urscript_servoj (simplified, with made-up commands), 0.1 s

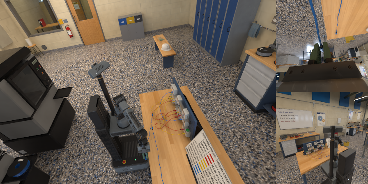R joints 62 17 103 -25 36 47, 260 -483 226, -1 -51 -86, 100 -3 0, 12. Torso joints 470. Base. Camera 323 -980 1327, -3 76 -65, 98 -9 -15
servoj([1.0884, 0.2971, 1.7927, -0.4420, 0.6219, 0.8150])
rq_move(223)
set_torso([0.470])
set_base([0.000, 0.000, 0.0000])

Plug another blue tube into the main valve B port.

rq_move(255)
set_base([0.000, 0.000, 0.0001])
